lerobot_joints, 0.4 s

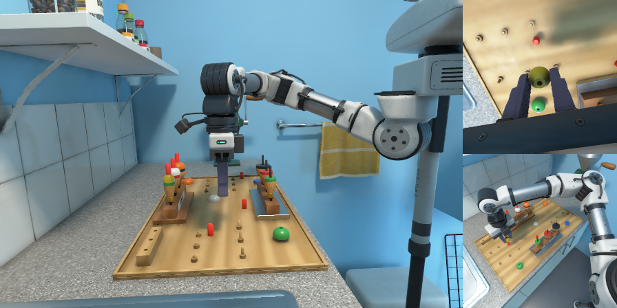R joints 33 110 -82 111 -69 89 -114, 641 196 113, 1 1 -100, 23 -97 0, 26. Torso joints 626. Base. Camera 494 776 299, 21 -96 -19, -98 -21 -3
{"j1.pos": 33.0, "j2.pos": 110.0, "j3.pos": -82.0, "j4.pos": 111.1, "j5.pos": -69.0, "j6.pos": 89.4, "j7.pos": -113.8, "grip.pos": 24, "t1.pos": 625.6, "forward.pos": 0.0, "left.pos": 0.0, "turn_left.pos": 0.0}

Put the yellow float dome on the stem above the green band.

{"j1.pos": 46.6, "j2.pos": 108.3, "j3.pos": -70.0, "j4.pos": 121.4, "j5.pos": -64.1, "j6.pos": 96.4, "j7.pos": -113.8, "grip.pos": 15, "t1.pos": 625.0, "forward.pos": -0.1, "left.pos": 0.0, "turn_left.pos": 0.0}
